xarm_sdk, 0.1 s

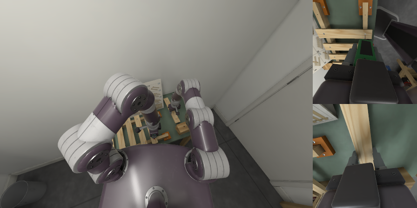R 506 -152 40, 0 0 -100, 34 -94 0, 44. L 257 19 203, 1 0 -100, -99 -17 -1, 47. Base. Camera 12 0 903, 56 0 -83, 0 -100 0
right.set_servo_cartesian([505.6, -151.6, 39.8, 179.7, 0.0, 19.7])
right.set_gripper_position(399)
left.set_servo_cartesian([257.2, 19.3, 203.3, -179.4, 0.0, -80.5])
left.set_gripper_position(421)
base.move(0.0, 0.0, 0.0)

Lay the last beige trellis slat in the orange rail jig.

right.set_servo_cartesian([506.7, -152.1, 39.0, 179.7, 0.0, 19.7])
right.set_gripper_position(310)
left.set_servo_cartesian([258.8, 18.6, 203.5, -179.5, 0.1, -80.8])
left.set_gripper_position(329)
